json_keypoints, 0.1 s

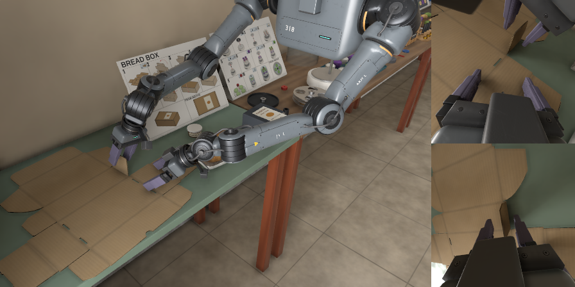R 699 -235 861, 26 -31 -92, -97 -13 -22, 47. L 648 -136 821, 47 -64 -61, -81 -59 1, 93. Camera 1133 603 1520, -59 -58 -56, -70 71 1
{"right": {"points": [668.3, -197.5, 970.8, 731.2, -230.1, 868.3, 667.0, -239.0, 853.4]}, "left": {"points": [592.3, -59.4, 894.2, 602.5, -169.7, 820.9, 693.9, -102.4, 820.2]}}

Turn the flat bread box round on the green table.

{"right": {"points": [670.1, -181.5, 959.6, 703.9, -233.2, 855.9, 677.8, -236.4, 852.3]}, "left": {"points": [590.9, -58.9, 886.1, 600.0, -168.0, 810.8, 692.0, -100.6, 810.7]}}
